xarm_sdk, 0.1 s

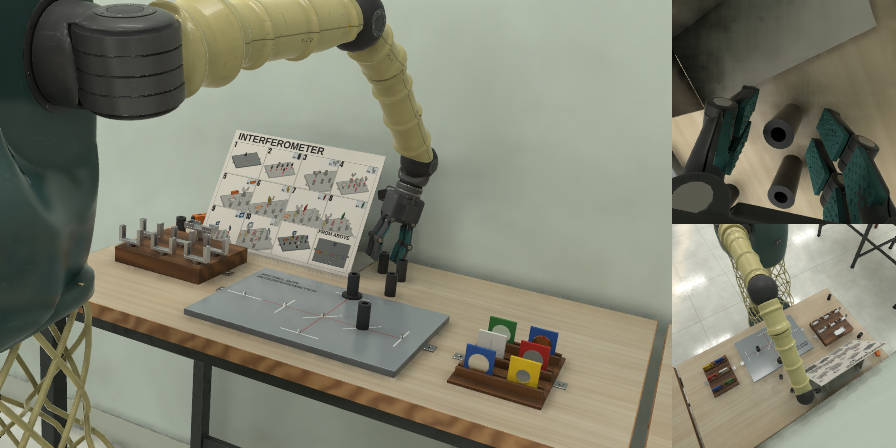R 886 -423 37, -16 20 -97, 58 -77 -26, 55. Base. Camera -799 -733 590, 93 24 -28, 27 -96 9
arm.set_servo_cartesian([886.3, -423.0, 36.5, -165.1, 0.4, 37.0])
arm.set_gripper_position(418)
base.move(0.0, 0.0, 0.0)

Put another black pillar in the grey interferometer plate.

arm.set_servo_cartesian([884.8, -420.4, 28.9, -165.2, 0.3, 37.0])
base.move(-0.1, 0.0, 0.0)
